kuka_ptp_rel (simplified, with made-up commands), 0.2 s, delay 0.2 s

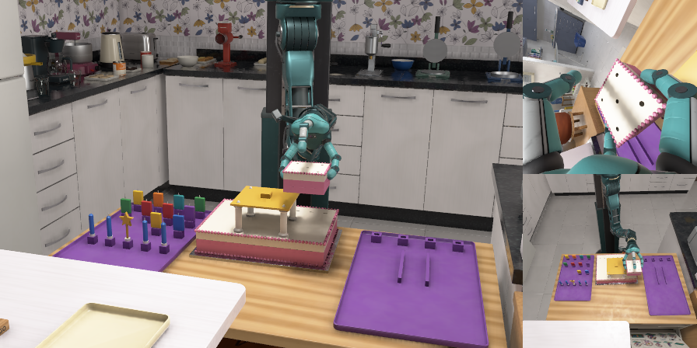R joints -13 8 122 -42 -37 -144, 611 36 257, 86 -10 -50, -48 16 -86, 99, tips 0 -56 153, 51 30 152, -51 29 152. Torso joints 688. Base. Camera 1989 38 653, -95 -7 -29, -8 100 1

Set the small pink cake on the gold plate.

PTP_REL {A1 6.86, A2 -5.42, A3 4.39, A4 11.05, A5 3.36, A6 -7.80}
GRIP(84.3)
SET_index({index_x -1.1, index_y -1.0, index_z 0.0})
